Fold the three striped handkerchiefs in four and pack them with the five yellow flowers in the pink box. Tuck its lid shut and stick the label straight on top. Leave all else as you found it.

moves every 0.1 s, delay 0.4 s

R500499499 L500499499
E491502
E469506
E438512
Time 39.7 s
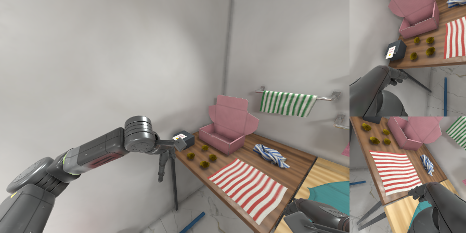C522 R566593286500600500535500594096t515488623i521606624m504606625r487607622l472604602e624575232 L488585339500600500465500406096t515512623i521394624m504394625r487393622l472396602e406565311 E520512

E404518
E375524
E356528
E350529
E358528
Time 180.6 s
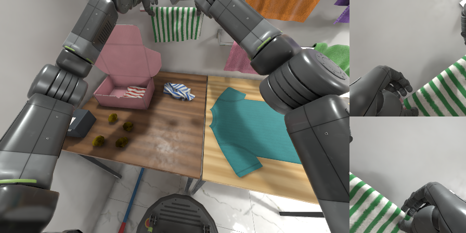C552 R525530414506570571506429570013t515532626i522561627m504560627r487558623l473553609e559537296 L478529420523571567477571433029t515476624i521431625m504431625r487431621l473428609e425548312 E508542

Rr501497499
L501500499
L501501499
hold
L501501498
hold
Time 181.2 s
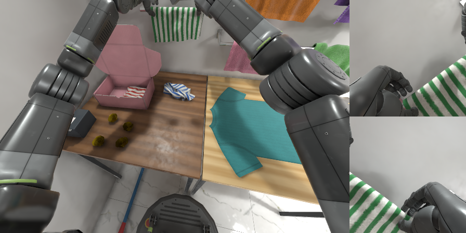C552 R525530414506570571506429570013t515532626i522561627m504560627r487557622l473552609e559537296 L479529420523571567477571433029t515476624i521431625m504431625r487431621l473428609e426548312 E508542

L500501499
L500501499
hold
L501501499500501500500
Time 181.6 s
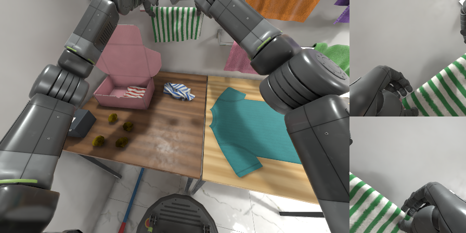C552 R525530414506570571506429570013t515532626i522561627m504560627r487558622l473552609e559537296 L479530420523571567477571433029t515476624i521431625m504431625r487431621l473428609e426548312 E508542

L501501499
hold
hold
hold
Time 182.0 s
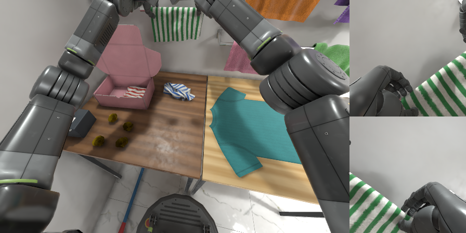C552 R525530414506570571506429570013t515532626i522561627m504560627r487558622l473552609e559537296 L479531420523571567477571433029t515476624i521431625m504431625r487431621l473428609e425549312 E508542

Lm500501500
hold
hold
hold
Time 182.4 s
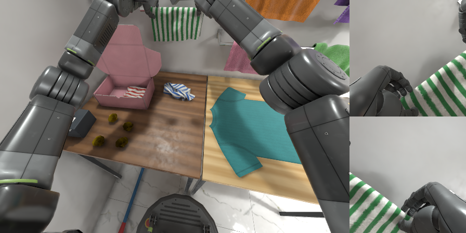C552 R525530414506570571506429570013t515532626i522561627m504560627r487558622l473552609e559537296 L479531420524571567476571433030t515476624i521431625m504430625r487431621l473428609e425549312 E508542

Li500501501m500502500
L501500500
L502500501
L502501502
L502501502i499502499
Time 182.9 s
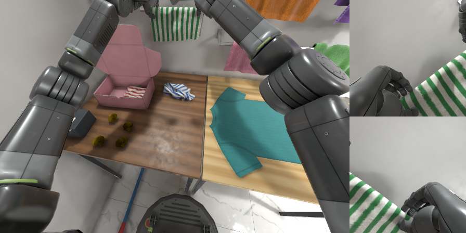C552 R525530414506570571506429570013t515532626i522561627m504560627r487558622l473552609e559537296 L479531420524571567476571433030t515476624i521431625m504430625r487431621l473428609e425549312 E508542

L502501502
L502501502m500502499
L502501502i500502499
hold
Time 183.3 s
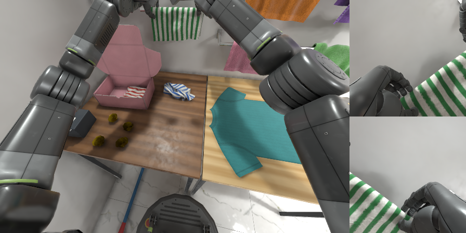C552 R525530414506570571506429570013t515532626i522561627m504560627r487558622l473552609e559537296 L479531421524571567477571433030t515476624i521430626m504431626r487431621l473428609e426549312 E508542

L502500501m500502500
L502500501i501503500
hold
hold
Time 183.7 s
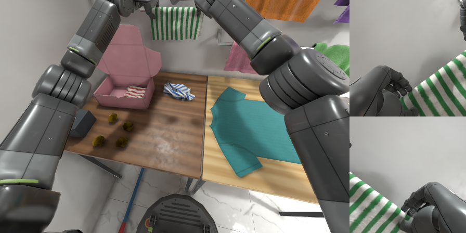C552 R525530414506570571506429570013t515532626i522561627m504560627r487558622l473552609e559537296 L479531422524571567476571433030t515476624i520430625m504431625r487431621l473428609e427549312 E508542

L501499499
hold
Li500503499m500501500
hold
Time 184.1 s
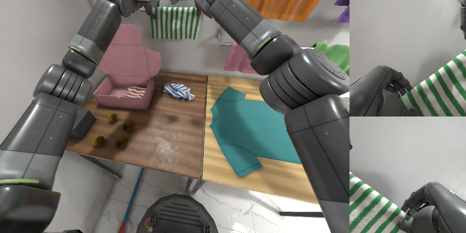C552 R525530414506570571506429570013t515532626i522561627m504560627r487558622l473552609e559537296 L479532423524571566476571433029t515476624i521430626m504432625r487431621l473428609e428548312 E508542

Lt500495500i500506500m500506500r500505500l500505500
L501498499i500505500
Lt500495500i499506500r500505500l500505500
L501499499t500496500i499508499m500507499r500505500l500505500
L501499499t500496500m500507499r500505500l500505500
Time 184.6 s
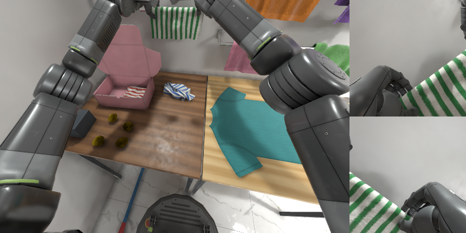C552 R525530414506570571506429570013t515532626i522561627m504560627r487558622l473552609e559537296 L479532423524571566476571433029t515476624i521431625m504432625r487431621l473428609e428548312 E508542

L501499499t500496500i500503499m500508499r500505500l500505500
L501499499t500496500m500503498r500505500l500506500
L501499499t500496500r500506500l500505500
L501499499t500496500r500501499l500506500
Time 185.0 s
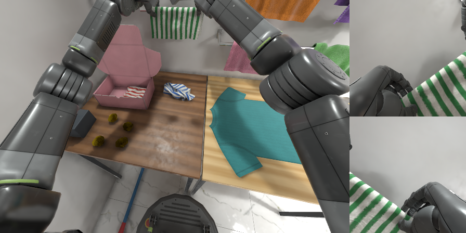C552 R525530414506570571506429570013t515532626i522561627m504560627r487558622l473552609e559537296 L479531423524571567476571433021t515470624i521433626m504435627r487437622l473435609e428548312 E508542

L501499500t500494500l500506500
L501499500t500493500m500501500l500506500
Lt500496499l500502500
L501498499t500490497i500505499m500504499l500494500
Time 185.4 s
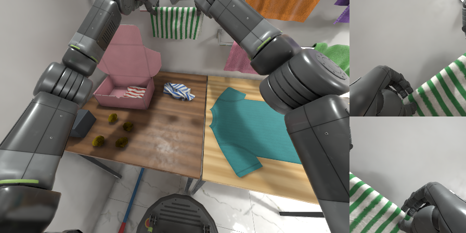C552 R525530414506570571506429570013t515532626i522561627m504560627r487558622l473552609e559537296 L479531423524571567476571433015t515466625i521435625m504437626r487441623l472442609e429547312 E508542

Lt500487496i500506499m500505499l500494500
hold
hold
hold
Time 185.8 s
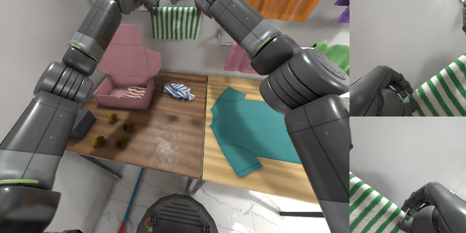C552 R525530414506570571506429570013t515532626i522561627m504560627r487558622l473552609e559537296 L479531424524571566476570433015t515466626i521435625m504437626r487440622l472448610e429547313 E508542

hold
hold
hold
R501502499
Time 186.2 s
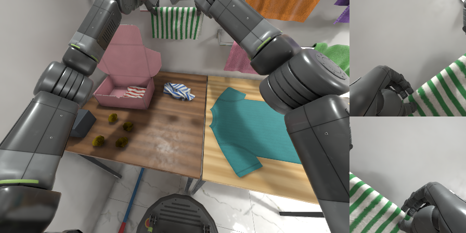C552 R525530414506570571506429570013t515532626i522561627m504560627r487558622l473552609e559537296 L479530424524571566476571433014t515466626i521437625m503438626r487440621l472442610e429547313 E508542

R501502498t500514496i499490497m500494498 L500498498t501486496i500505499
Re501497499
R501501497 L500497497i500506498m501505498
hold
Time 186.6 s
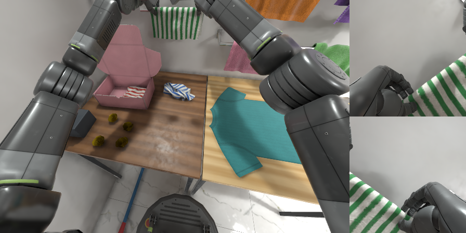C552 R525530414506570571506429570013t515532626i522561627m504560627r487558622l473552609e559537296 L479530424524571566476571433014t515466626i521437625m503438626r487440621l472442610e429547313 E508542

R501500497 L501497497
hold
R501501498t501511497i499492498 L501498498t500488496i499503499
R502502499m501495498 L501499499m500503499
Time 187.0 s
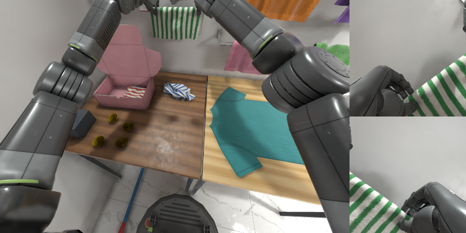C553 R525529413506570571506429570013t515532626i522561627m503560627r488557622l473552609e560535296 L479530423524571566476571433013t515466626i521437626m504438626r487440621l472442610e429547312 E508542

R502502500 L501499500
Ri500495498
R502502500 L501500500t500494498i500501500
R502502499
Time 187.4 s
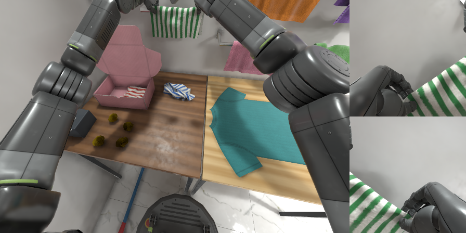C552 R525529413506570571506429570006t515537624i521557626m503558626r488555622l473552609e560535296 L479529423524571567476571433007t516463625i521441624m504440625r487441621l472442610e428547313 E508542

R502501499t500506498 L501500499
Rm500496498 L501499499
R502500498t500506498 L501499499
L501498499
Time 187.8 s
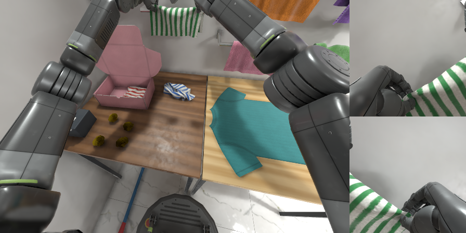C552 R525529413506570571506429570001t516540624i521555625m504557626r488555622l473552609e560535296 L479529422524571566476571433001t516458623i520441624m504442625r487441621l472442610e428547313 E508542

R502500497r500499500 L501499498t500496499
L501498498
R501499497
L500498497
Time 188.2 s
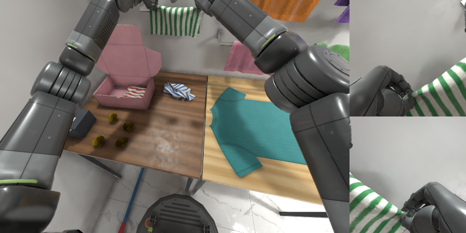C552 R525528412506570571506429570001t516540623i521555625m504557626r488555622l473552609e561535296 L479529422524571566477571433000t516456623i521441624m504442625r487441621l472442610e428547312 E508542

R501498497r500499500
L500498497
R501498497 L501497497
R501498497
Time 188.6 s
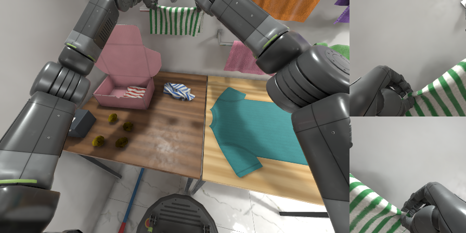C553 R525528411506571571506429570000t515541623i521555625m504557625r488554622l473552609e561535296 L479528422524571566476571433000t516455623i521441624m504442625r487441621l472442610e428547312 E508542

R501497497 L501497497
R501497497r500499500 L501498497
L501498497
hold
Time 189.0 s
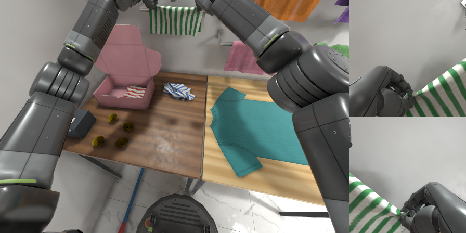C553 R525528411506571570506429570000t515541623i521555625m504555624r488553622l473552609e562535295 L478528421524571566476571433000t516455623i521441624m504442625r487441621l472442610e427547312 E508542

hold
hold
hold
R501490497 L501490497
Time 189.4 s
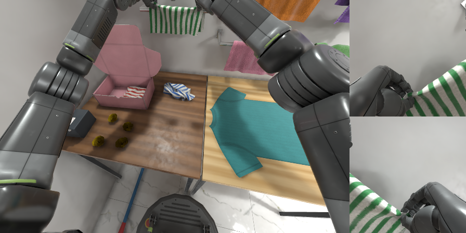C553 R525527411506571570506429570000t515541623i521555625m504554624r488552622l473552609e562535295 L478527420524571566476571433000t516455623i521441624m504442625r487441621l472442610e426547312 E508542

R501480495 L501480496
R501469492 L500468492
R500465488499499500500 L499464488
R500467484e499480496 L498466484499501501500
R500473480498499500500 L498473481
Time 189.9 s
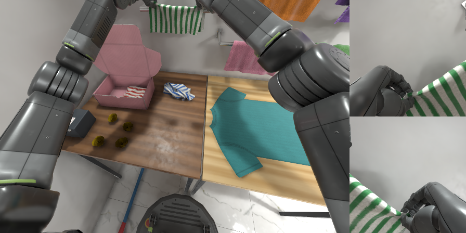C553 R525525410506571570506429570000t515541623i521555625m504554624r488552621l473552609e562534295 L478526420524571566476571433000t516455623i521441624m504442625r487441621l472442610e427546312 E508542

R501481473498499500500 L498480474499501501500
R501485465498499500500 L499486466498501501500
R502490459498499500500 L500489460
R502492456498499501500e530497493 L501491456498501501500e476502493
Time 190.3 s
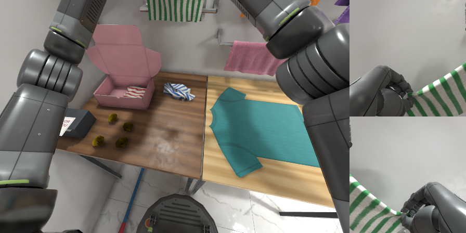C552 R525513406506571570505430571000t515541623i521555625m504554624r488552621l473552609e561528294 L478513416524572566475570433000t516455623i521441624m504442625r487441621l472442610e428540311 E508542

R501497458496499501500 L501497458497501501500
R501502461495499500500 L501502461495501502500
R500510464494498500500 L500510464494502502500
R501517466494498500500 L500517466494502502500
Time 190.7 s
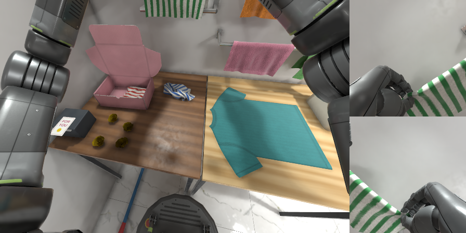C552 R525508393505573568504432573000t515541623i521555625m504554624r488552621l473552609e570525292 L477508403524573564474569432000t516455623i521441624m504442625r487441621l472442610e421539310 E508542

R500524467493499500500 L500525467494502502500
R500528468493499500500e517509496 L500528468494501503500
R499532470493499501500e515511497 L499531470493501503500
R499532472493499501500e514512497 L499531472493501502500
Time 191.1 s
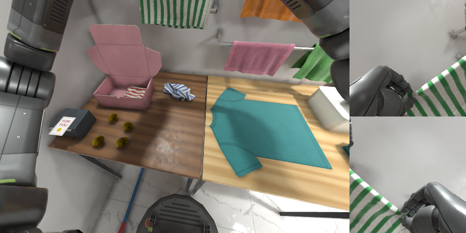C552 R524510378503577564503436577000t515541623i521555625m504554624r488552621l473552609e580525289 L476510388523577560472564429000t516455623i521441624m504442625r487441621l472442610e412541307 E508542

R499532474493499500500e512514498 L499532475494502502500
R498531476493499500500e510512498 L499530477494502502500
R498531478493499500500 L498530478494501503500
R498531479494499500500 L498530479494501503500
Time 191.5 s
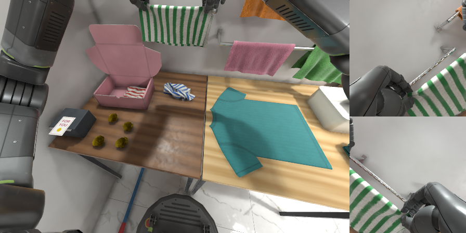C552 R524522366502582557503443582000t515541623i521555625m504554624r488552621l473552609e587529287 L476522376521582553469557424000t516455623i521441624m504442625r487441621l472442610e405546304 E508542

R498532481494499500500 L498532480494501503500
R498532482494499500500 L499533481494501502500e488510491
R498534482493499500500 L499534482494501503500e487509490
R498534483493499500500 L499535483494501503500
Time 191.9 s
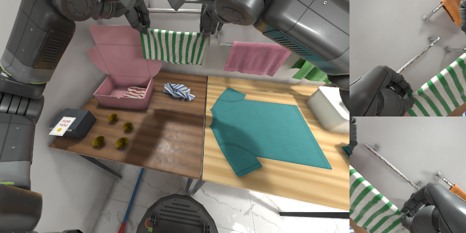C552 R523535357501587550502450587000t515541623i521555625m504554624r488552621l473552609e592534287 L475535367520586547466550421000t516455623i521441624m504442625r487441621l472442610e399551301 E508542

R499536484493499500500e504514499 L499535484494501503500
R499537485494499500500e506515498 L499537485494501502500
R499537487494499500500 L499536488494501502500
R499535489495499500500 L499534490495501502500
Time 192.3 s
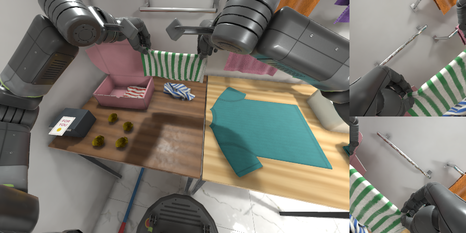C553 R521548349500591542500458591000t515541623i521555625m504554624r488552621l473552609e594540286 L474548360517590539463543418000t516455623i521441624m504442625r487441621l472442610e394555297 E508542

R499529492495499500500 L499529492496501502500
R500521495 L500521494497501502500
R500511497498500500500 L500511496
hold
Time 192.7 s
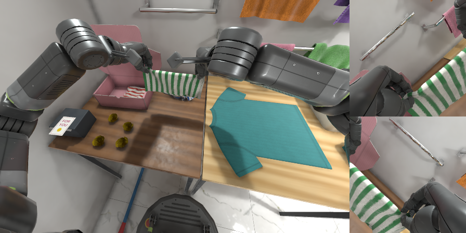C552 R521563344500594535499465594000t515541623i521555625m504554624r488552621l473552609e596546286 L473563355515594532461535415000t516455623i521441624m504442625r487441621l472442610e390560293 E508542

hold
hold
hold
hold
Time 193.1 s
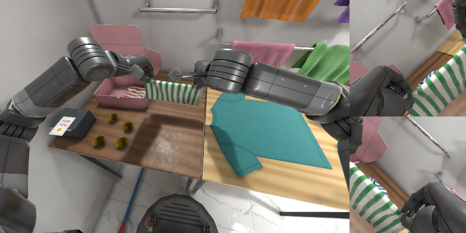C552 R520571342500595531499469595000t515541623i521555625m504554624r488552621l473552609e597551286 L472571353513595529459531414000t516455623i521441624m504442625r487441621l472442610e388564291 E508542

hold
R500498499
hold
hold
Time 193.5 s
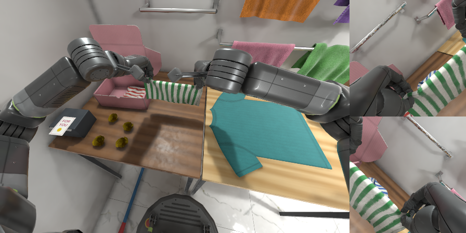C552 R520571342500595531499469595000t515541623i521555625m504554624r488552621l473552609e596551286 L472571353513595528459531414000t516455623i521441624m504442625r487441621l472442610e388564291 E508542

hold
R501499499
R501501499 L501501499
R501506499 L501505499499500500500
R501512498499500500500 L501511498
R500517497498500500500 L500516497498500501500
R500519495498500500500 L500520495
R499521494498500500500e501508499 L499521494498500501500
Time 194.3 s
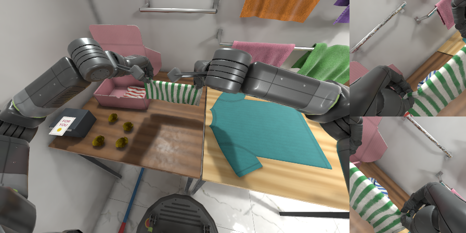C552 R520571342500595531499469595000t515541623i521555625m504554624r488552621l473552609e596551286 L472572353513595528459531414000t516455623i521441624m504442625r487441621l472442610e388564291 E508542

R499522492498500500500 L499521492
R499521492498500500500 L499520492498499501500
R499520490 L499520490498499501500
R499519488499500500500 L499519488
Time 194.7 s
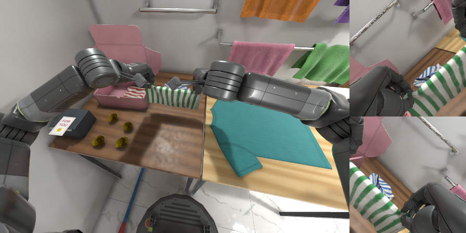C552 R520579341500596529499471596000t515541623i521555625m504554624r488552621l473552609e596555286 L472579352512596526459529413000t516455623i521441624m504442625r487441621l472442610e388566290 E508542

R498519486 L498519486
R498518485 L498518485
R497517484 L497517484
R497517483 L498516483
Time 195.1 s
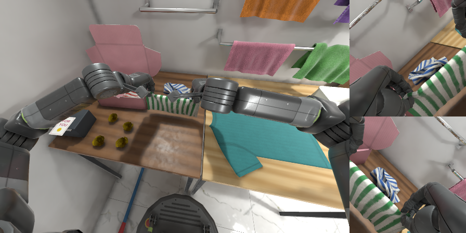C552 R519587338500596527499473596000t515541623i521555625m504554624r488552621l473552609e597558285 L471587348511597524460526412000t516455623i521441624m504442625r487441621l472442610e386569287 E508542

R497517483e499509499 L497517483e491501488
R498517483e499508499 L498516483
R498516483 L497516482
R497516481 L498516482
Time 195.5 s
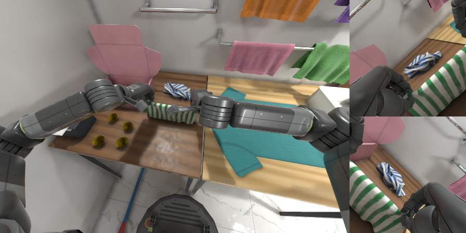C552 R518595333500597526499474597000t515541623i521555625m504554624r488552621l473552609e597563284 L470595343511597524460526412000t516455623i521441624m504442625r487441621l472442610e383572283 E508542

R497515481 L497515482
R497514481 L497514481
R497515481 L497514481
R497514481 L497514481
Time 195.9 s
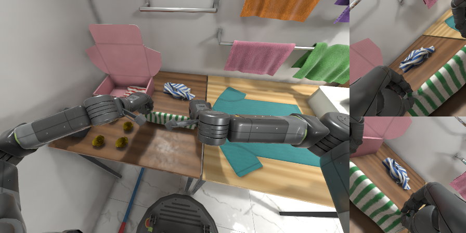C553 R517601326500597526499474597000t515541623i521555625m504554624r488552621l473552609e597567284 L469601336511597524460526412000t516455623i521441624m504442625r487441621l472442610e380572278 E508542

R497514480 L497514480
R497513480e495508499 L497513480
R496513480 L497512480
R496511481 L497511481
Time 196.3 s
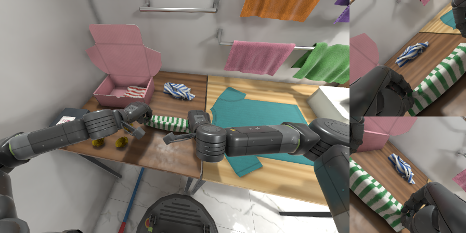C552 R515608319500596526499474596000t515541623i521555625m504554624r488552621l473552609e595572283 L467607329511596524460526412000t516455623i521441624m504442625r487441621l472442610e377573273 E508542

R497510483 L497511483
R498507486 L498508487499501500500
R499504491 L499505493
hold
